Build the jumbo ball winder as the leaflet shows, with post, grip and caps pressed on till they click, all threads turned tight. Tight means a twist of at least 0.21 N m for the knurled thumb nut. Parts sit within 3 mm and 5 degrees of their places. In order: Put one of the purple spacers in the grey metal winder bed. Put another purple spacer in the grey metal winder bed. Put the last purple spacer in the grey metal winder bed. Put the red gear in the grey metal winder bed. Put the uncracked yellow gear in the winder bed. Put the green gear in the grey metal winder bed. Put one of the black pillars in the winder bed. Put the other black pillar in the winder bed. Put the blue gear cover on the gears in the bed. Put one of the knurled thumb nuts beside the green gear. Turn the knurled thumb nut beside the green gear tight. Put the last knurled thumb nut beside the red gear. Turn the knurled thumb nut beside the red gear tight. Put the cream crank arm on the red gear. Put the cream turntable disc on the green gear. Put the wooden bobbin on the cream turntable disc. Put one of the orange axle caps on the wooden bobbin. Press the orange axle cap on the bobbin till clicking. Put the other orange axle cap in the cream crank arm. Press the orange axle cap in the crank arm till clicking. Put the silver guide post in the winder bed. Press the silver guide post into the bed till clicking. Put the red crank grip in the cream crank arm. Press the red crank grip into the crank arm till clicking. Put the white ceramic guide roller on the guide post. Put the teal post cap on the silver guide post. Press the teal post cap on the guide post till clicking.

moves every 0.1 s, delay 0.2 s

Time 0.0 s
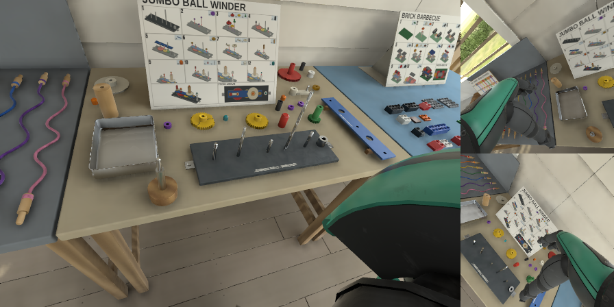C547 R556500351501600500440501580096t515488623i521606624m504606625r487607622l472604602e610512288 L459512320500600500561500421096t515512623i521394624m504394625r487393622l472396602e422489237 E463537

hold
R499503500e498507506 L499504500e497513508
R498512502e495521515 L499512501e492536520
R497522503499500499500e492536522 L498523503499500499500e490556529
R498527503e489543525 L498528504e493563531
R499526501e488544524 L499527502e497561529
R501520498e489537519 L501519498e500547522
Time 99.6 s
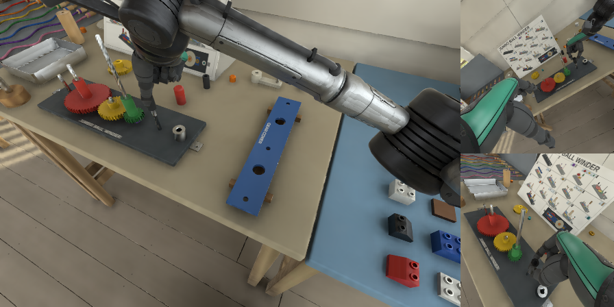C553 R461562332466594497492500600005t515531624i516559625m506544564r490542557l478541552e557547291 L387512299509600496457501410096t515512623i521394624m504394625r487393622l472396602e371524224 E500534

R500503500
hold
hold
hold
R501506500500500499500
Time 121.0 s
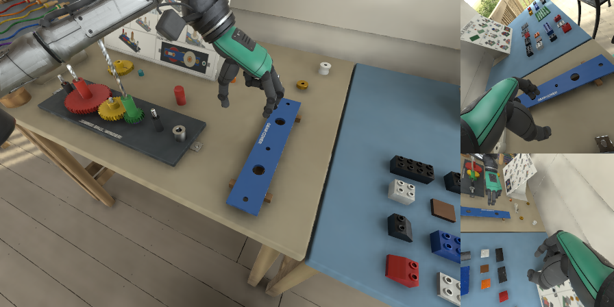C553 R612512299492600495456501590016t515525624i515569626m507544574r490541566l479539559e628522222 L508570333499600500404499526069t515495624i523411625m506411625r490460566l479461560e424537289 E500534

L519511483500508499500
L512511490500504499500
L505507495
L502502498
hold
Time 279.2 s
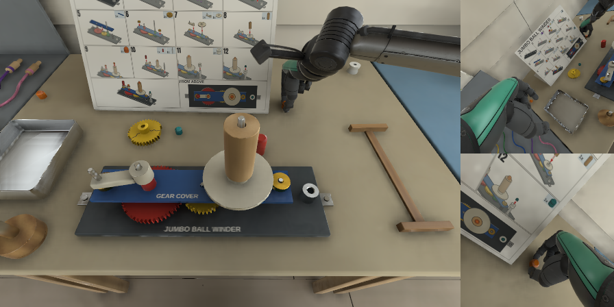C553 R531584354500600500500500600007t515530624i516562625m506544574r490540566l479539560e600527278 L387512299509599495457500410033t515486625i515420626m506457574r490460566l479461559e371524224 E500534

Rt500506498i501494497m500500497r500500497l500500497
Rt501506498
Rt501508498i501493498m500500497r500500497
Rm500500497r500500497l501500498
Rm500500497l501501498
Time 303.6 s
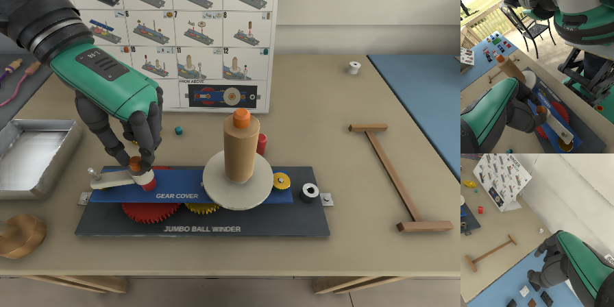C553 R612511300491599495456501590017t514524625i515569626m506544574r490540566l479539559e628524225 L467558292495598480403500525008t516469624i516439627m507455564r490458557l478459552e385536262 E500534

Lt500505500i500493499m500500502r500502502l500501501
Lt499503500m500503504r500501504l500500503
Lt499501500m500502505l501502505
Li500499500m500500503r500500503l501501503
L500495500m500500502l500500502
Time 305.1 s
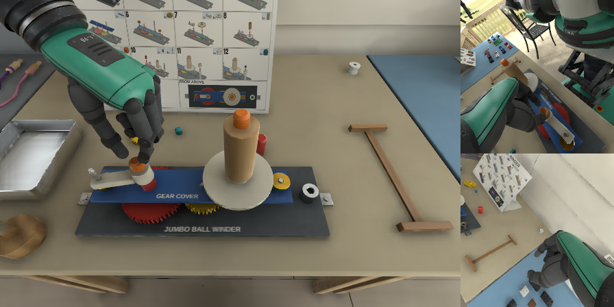C553 R612512300491599495456501590017t514524625i515569626m506544574r490540566l479539559e628524225 L467554293495598480403500525005t515468624i515439625m507457574r490460566l479461560e386534263 E500534

Lt500496500i501505500
Lt500496500i500505500
Lt500496500i500505500
Lt500496500
Lt500496500
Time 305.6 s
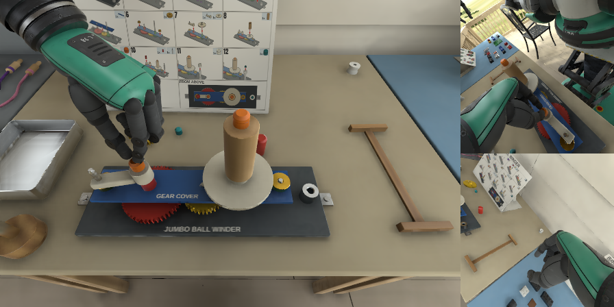C553 R612512300491599495456501590017t514524625i515569626m506544574r490540566l479539559e628524225 L467554293495598480403500525000t515462624i516446626m507457574r490460566l479461560e386534263 E500534

L500500500t500496498i501506498
L500502500t500495498m500500497r500499498l500500498
L500504500i501506498r500500497
L500506500m500500497l501500497
L500507500t501493498i501507498m500500497r500499497
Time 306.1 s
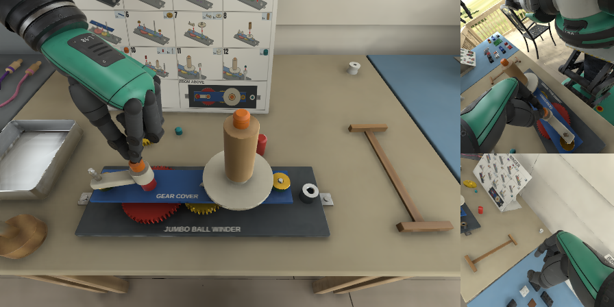C553 R612512300491599495456501590017t514524625i515569626m506544574r490540566l479539559e628524225 L467555293495598480403500525000t515460624i517449625m507457573r490460565l479461559e386534263 E500534

L500509499t501491497i502510496m500500497r500499498l501499498
L500509499t501492498i502508497r500499498l500499498
Li501508497
L499507499t500492498
L499503499
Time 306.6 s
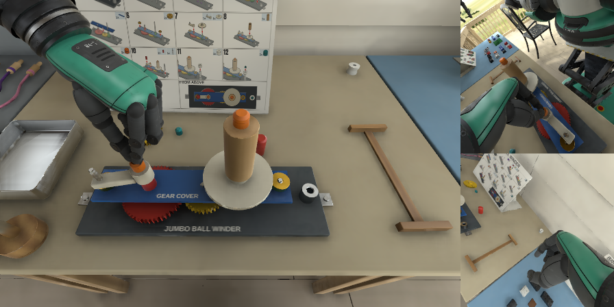C553 R612512300491599495456501590017t514524625i515569626m506544574r490540566l479539559e628524226 L467556293495598480403500525000t515460624i517449625m507457569r490459561l479460556e385535263 E500534

L500499500t500494498i501506498
L500497500t500503500i500497500m500500502r500500502l500500502
L500496499t500512500i499487500m500500505r500501505l500500503
Lt500514500i498484500m499500506
L500502499
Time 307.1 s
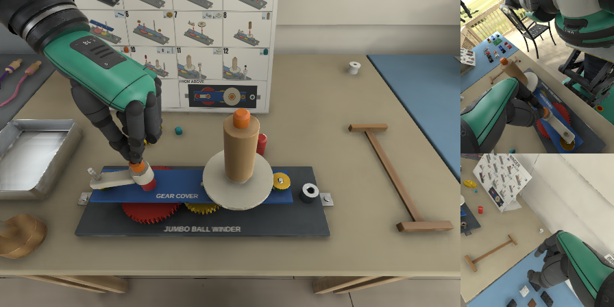C553 R612512300491599495456501590017t514524625i515569626m506544574r490540566l479539559e628524225 L467555293494598480403500525000t515460624i517448626m507457569r490459561l479460555e386534263 E500534

L500509500i499493500l500500501
L500512500r500500501
L500509500
L500505500
Ll501501501
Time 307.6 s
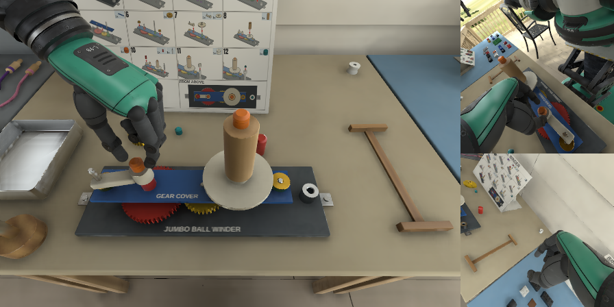C553 R612512300491599495456501590017t514524625i515569626m506544574r490540566l479539559e628524225 L467557293495598480403500525014t515474624i515433625m506457575r490460566l478460558e385535262 E500534

hold
hold
Lt500495500i500505500
hold
Lt500495500i500505500
Lt500496500i500506500
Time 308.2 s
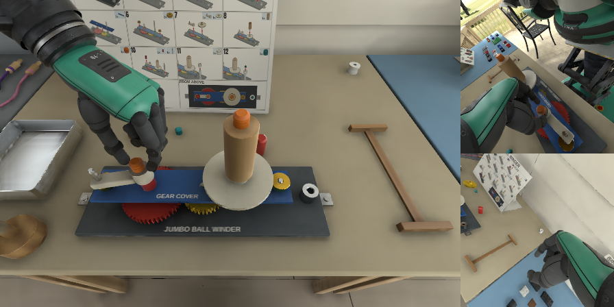C553 R612512300491599495456501590017t514524625i515569626m506544574r490540566l479539559e628524225 L467559293495598480403500525015t515474624i515433625m506457575r490460566l479461559e385536262 E500534

Lt500501500i501505500
Li501506500
Lt500496499i500504499m500500499
Lt501490498i501509497m500500497r500499498l500500498
Lt501485496i502513495r500500497
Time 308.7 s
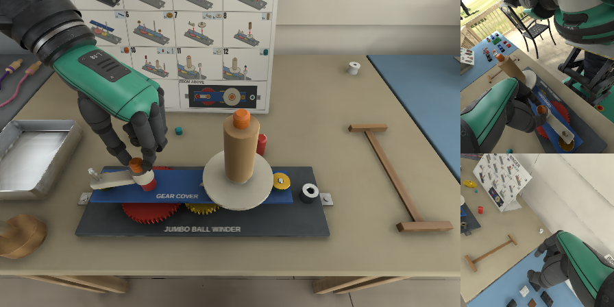C553 R612512300491599495456501590017t514524625i515569626m506544574r490540566l479539559e628524225 L467559293495598480403500525008t515471625i516440626m506457574r490460566l479461559e385536262 E500534

Lm500500497l501500497
L499498499t501486496i502514495m500500497r500500497
L499496499m500500497r500500497l501499498
L500496500i502513495m500500497r500500497l500500498
L500496500
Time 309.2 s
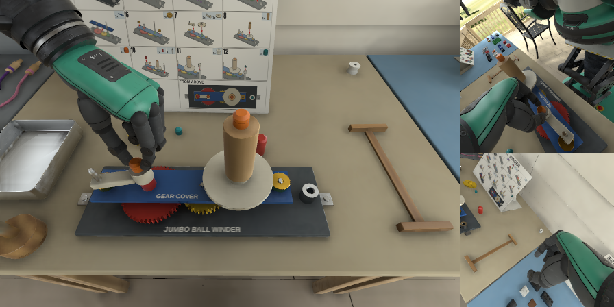C553 R612512300491599495456501590017t514524625i515569626m506544574r490540566l479539559e628524225 L467558293495598480403500525005t515468624i516441626m506456570r490460563l479461556e385536262 E500534

Lm500500497r500500497l500500498
hold
Li503514495m500500497r500499497l500499498
Lt501490497i502511496
Lt500497499i500504499m500500501r500500501l501500500
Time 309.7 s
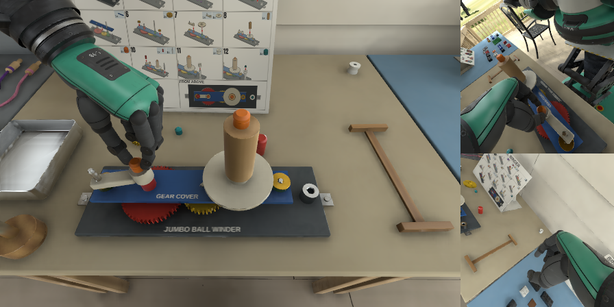C553 R612512300491599495456501590017t514524625i515569626m506544574r490540566l479539559e628524225 L467558293495598480403500525005t515468624i516440626m506456566r490460559l479460553e385536262 E500534

Lt500501500i499500500l500501501
Lt500501500i500499500
Lt500502500i500498500
Lt501502500i500498500
Lt500505500i499494500m500500501r500500501l500500501
Lt500505500i499493500m500501503r500500502l501500502
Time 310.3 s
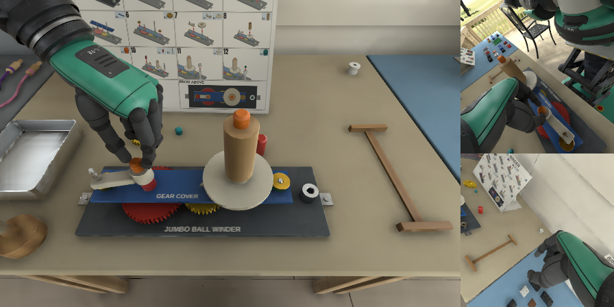C553 R612512300491599495456501590017t514524625i515569626m506544574r490540566l479539559e628524225 L467557293495598480403500525009t514470624i516438626m506456567r490460559l478461553e385535262 E500534

Lm500501505l501501503
Lt501501500m500500505r500500502
Lm500500502r500500502l500500502
Lm500500502r500500502l500500502
L499498499m500500502r500500502
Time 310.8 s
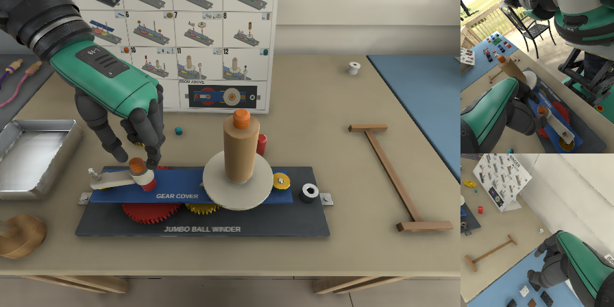C553 R612512300491599495456501590017t514524625i515569626m506544574r490540566l479539559e628524225 L467557293495598480403500525017t515475624i515431626m506457572r491460562l479462557e385535262 E500534

L496488498499498501500i500501499r500500502l500500502
L490478497499495501500r500500502
L476477494498491500500
L463484489497488500500
L453492486496486501500e474490452
L450496485495485501500
